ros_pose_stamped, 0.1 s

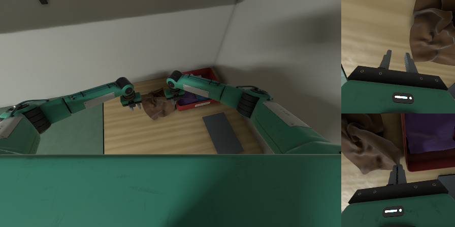R 622 -22 93, 1 1 -100, 29 -96 0, 3. L 577 221 93, 1 -5 -100, 24 -97 5, 37. Base. Head 0 60. Camera 124 2 816, 50 0 -87, 0 -100 0
right_pose: {position: {x: 0.6222, y: -0.0222, z: 0.0933}, orientation: {x: -0.989, y: -0.145, z: -0.003, w: 0.002}}
right_gripper: {position: 0.0026}
left_pose: {position: {x: 0.5769, y: 0.2208, z: 0.0933}, orientation: {x: 0.992, y: 0.122, z: 0.001, w: 0.024}}
left_gripper: {position: 0.0367}
base: {forward: 0.0000, left: 0.0000, turn_left: 0.000}
head: {pan: -0.001, tilt: 1.046}

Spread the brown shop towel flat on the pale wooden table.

right_pose: {position: {x: 0.6173, y: -0.0301, z: 0.1100}, orientation: {x: -0.990, y: -0.141, z: -0.002, w: 0.002}}
right_gripper: {position: 0.0037}
left_pose: {position: {x: 0.5768, y: 0.2206, z: 0.0934}, orientation: {x: 0.992, y: 0.122, z: 0.001, w: 0.024}}
base: {forward: 0.0001, left: -0.0002, turn_left: 0.000}
head: {pan: 0.001, tilt: 1.046}
